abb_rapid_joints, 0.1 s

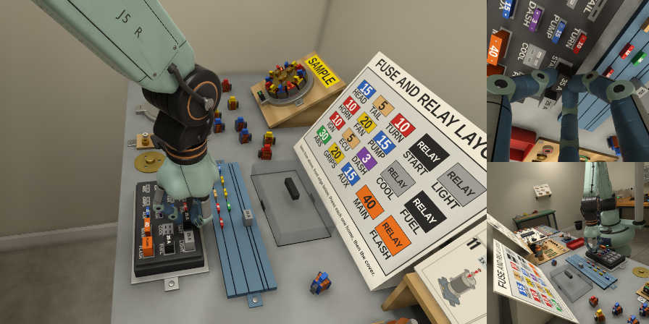R joints -25 18 118 -7 36 38, 371 180 69, 2 0 -100, 99 -12 2, 7, tips 0 -20 146, 6 5 143, -4 5 143. Torso joints 270. Base. Camera 311 -172 520, 29 69 -66, 95 -31 9
MoveAbsJ [-25.5,18.3,117.7,-7.3,35.7,38.2], vmax, fine, tool0;
g_MoveTo 6.6;
Set_thumb [0.0,-19.7,145.5];
Set_index [5.5,5.1,142.7];
Set_middle [-4.2,5.3,142.9];
Set_torso [269.8];
Set_base [0.0,0.0,0.0];

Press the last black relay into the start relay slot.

MoveAbsJ [-25.4,19.7,118.0,-7.6,34.0,38.5], vmax, fine, tool0;
g_MoveTo 41.3;
Set_thumb [0.0,18.2,118.8];
Set_index [-29.5,-16.5,103.7];
Set_middle [30.5,-17.6,101.7];
Set_base [0.1,0.0,0.0];
